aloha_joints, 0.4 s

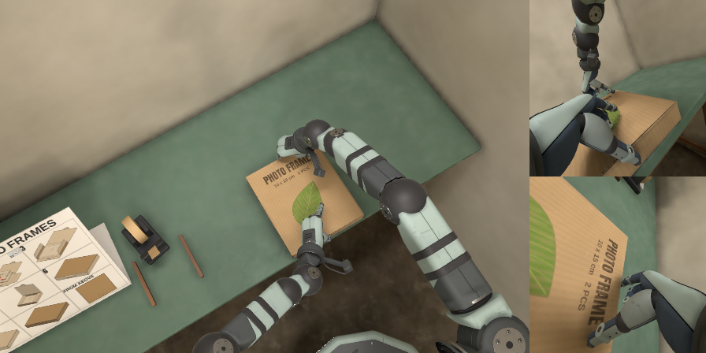R joints 105 9 2 48 -12 -34 -50, 681 -247 824, -2 -30 -96, 69 69 -22, 59, tips 13 -11 103, 16 85 105, 6 36 62, -8 34 55. L joints 93 3 56 96 1 37 -36, 483 -184 828, 8 -56 -82, -87 37 -33, 50, tips 6 2 105, 13 -86 105, 5 -37 62, -8 -33 56. Torso joints 672. Base. Camera 263 91 2099, 31 -17 -93, -62 -78 -6
[1.620, 0.051, 0.977, 1.667, 0.014, 0.653, -0.637, 0.63, 0.006, 0.002, 0.105, 0.013, -0.086, 0.105, 0.005, -0.037, 0.062, -0.008, -0.033, 0.056, 1.836, 0.152, 0.032, 0.837, -0.202, -0.590, -0.873, 0.73, 0.013, -0.011, 0.103, 0.016, 0.085, 0.105, 0.006, 0.036, 0.062, -0.008, 0.034, 0.055, 0.672, 0.000, 0.000, 0.000]

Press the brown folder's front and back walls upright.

[1.787, 0.226, 1.078, 1.915, 0.249, 0.696, -0.508, 0.67, 0.010, 0.007, 0.104, 0.014, -0.089, 0.104, 0.005, -0.037, 0.062, -0.008, -0.034, 0.055, 2.131, 0.275, 0.007, 1.251, -0.247, -0.404, -0.862, 0.74, 0.013, -0.010, 0.103, 0.014, 0.087, 0.104, 0.006, 0.036, 0.062, -0.008, 0.034, 0.055, 0.672, 0.000, 0.000, 0.000]
